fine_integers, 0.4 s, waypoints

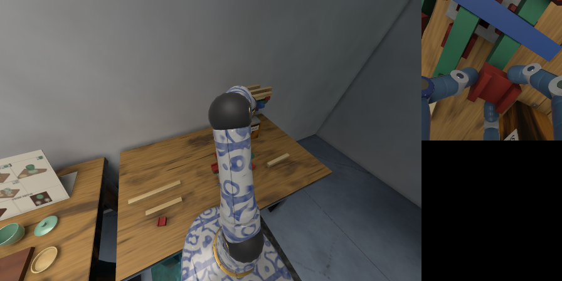R 436 -245 238, -1 1 -100, 100 0 -1, 37, tips 0 -25 146, 24 13 146, -24 14 146. Base. Head -24 45. Camera 15 117 802, 65 -29 -71, -41 -91 0
43599,-24477,23773,-22095,-22156,63,3740,0,-2485,14561,2399,1337,14569,-2423,1359,14560,0,0,0,-4216,7817

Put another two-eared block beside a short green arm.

43624,-24710,22251,-22177,-22226,89,2249,0,-2187,14468,1777,1069,14362,-1808,1098,14360,0,-3,0,-4221,7821
